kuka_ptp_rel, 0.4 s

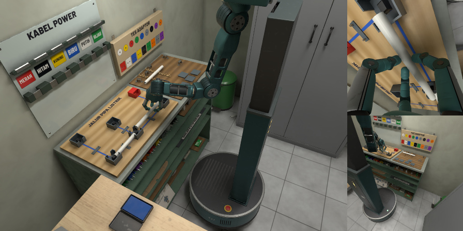R joints -42 8 103 -52 -103 -87, 431 166 924, 30 -1 -96, -45 88 -15, 22, tips 0 -17 151, 20 12 153, -15 9 151. Torso joints 773. Base. Camera -208 988 1823, 38 -62 -68, -88 -47 -6

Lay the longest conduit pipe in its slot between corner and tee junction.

PTP_REL {A1 -0.02, A2 -0.31, A3 -1.78, A4 0.36, A5 1.27, A6 1.70}
GRIP(7.4)
